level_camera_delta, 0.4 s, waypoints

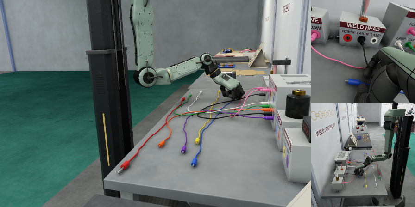R 408 352 1367, 23 93 28, 71 4 -70, 10, tips 22 36 129, 23 78 130, 8 52 89, -14 48 80. Base. Camera 364, -1 25 97, 100 5 0

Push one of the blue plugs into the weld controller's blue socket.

R501515500500500500501t500500500i500499500m500500500r500500500 B500500500
